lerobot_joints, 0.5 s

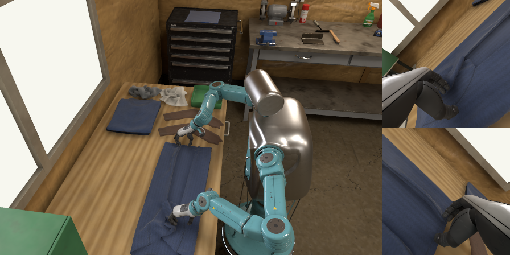R joints 86 38 -85 123 39 -89 85, 503 -112 850, 0 1 -100, 100 -1 0, 42, tips 15 18 125, 21 75 125, 4 75 125. L joints 78 96 -79 132 54 -51 50, 435 385 858, 0 0 -100, -100 1 0, 42, tips 15 -18 124, 21 -75 125, 4 -76 126. Torso joints 211. Base. Camera 310 1083 1979, 10 -76 -64, -99 -13 1
{"right_j1.pos": 86.2, "right_j2.pos": 37.6, "right_j3.pos": -85.2, "right_j4.pos": 123.0, "right_j5.pos": 39.5, "right_j6.pos": -88.8, "right_j7.pos": 84.6, "right_grip.pos": 44, "right_thumb_x.pos": 14.6, "right_thumb_y.pos": 18.1, "right_thumb_z.pos": 124.5, "right_index_x.pos": 21.2, "right_index_y.pos": 75.0, "right_index_z.pos": 125.4, "right_middle_x.pos": 4.2, "right_middle_y.pos": 75.1, "right_middle_z.pos": 125.4, "left_j1.pos": 78.0, "left_j2.pos": 95.6, "left_j3.pos": -79.5, "left_j4.pos": 132.3, "left_j5.pos": 53.9, "left_j6.pos": -50.9, "left_j7.pos": 50.1, "left_grip.pos": 44, "left_thumb_x.pos": 14.9, "left_thumb_y.pos": -18.3, "left_thumb_z.pos": 124.3, "left_index_x.pos": 21.1, "left_index_y.pos": -75.4, "left_index_z.pos": 125.2, "left_middle_x.pos": 4.2, "left_middle_y.pos": -75.6, "left_middle_z.pos": 125.6, "t1.pos": 210.6, "forward.pos": 0.0, "left.pos": 0.0, "turn_left.pos": 0.0}

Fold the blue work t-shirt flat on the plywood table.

{"right_j1.pos": 85.6, "right_j2.pos": 38.2, "right_j3.pos": -85.2, "right_j4.pos": 127.3, "right_j5.pos": 39.0, "right_j6.pos": -91.6, "right_j7.pos": 87.0, "right_grip.pos": 44, "right_thumb_x.pos": 14.7, "right_thumb_y.pos": 17.9, "right_thumb_z.pos": 124.5, "right_index_x.pos": 21.2, "right_index_y.pos": 75.1, "right_index_z.pos": 125.4, "right_middle_x.pos": 4.2, "right_middle_y.pos": 75.0, "right_middle_z.pos": 125.4, "left_j1.pos": 81.3, "left_j2.pos": 100.4, "left_j3.pos": -84.1, "left_j4.pos": 136.7, "left_j5.pos": 53.0, "left_j6.pos": -49.8, "left_j7.pos": 50.5, "left_grip.pos": 44, "left_thumb_x.pos": 14.7, "left_thumb_y.pos": -18.5, "left_thumb_z.pos": 124.3, "left_index_x.pos": 21.0, "left_index_y.pos": -75.5, "left_index_z.pos": 125.2, "left_middle_x.pos": 4.3, "left_middle_y.pos": -75.6, "left_middle_z.pos": 125.5, "t1.pos": 209.6, "forward.pos": 0.0, "left.pos": 0.0, "turn_left.pos": 0.0}
